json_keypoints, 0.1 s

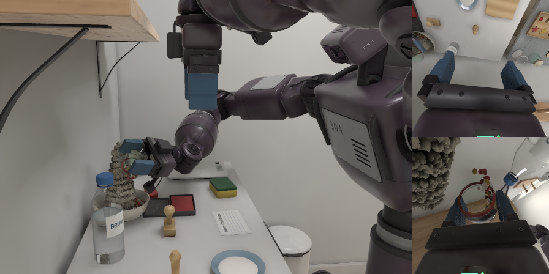R 709 -93 191, 79 56 23, -39 76 -52, 59. L 571 181 373, 0 0 -100, 0 100 0, 94. Camera 618 701 441, -11 -96 -25, -99 11 1
{"right": {"points": [613.8, -160.8, 164.2, 724.6, -123.2, 212.0, 693.7, -63.1, 170.9]}, "left": {"points": [570.8, 180.6, 492.7, 570.7, 237.6, 372.7, 570.7, 123.6, 372.7]}}

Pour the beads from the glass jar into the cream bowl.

{"right": {"points": [613.2, -148.7, 167.3, 724.8, -124.5, 217.9, 705.4, -66.4, 185.5]}, "left": {"points": [570.7, 180.8, 492.7, 570.6, 237.7, 372.7, 570.7, 123.7, 372.7]}}
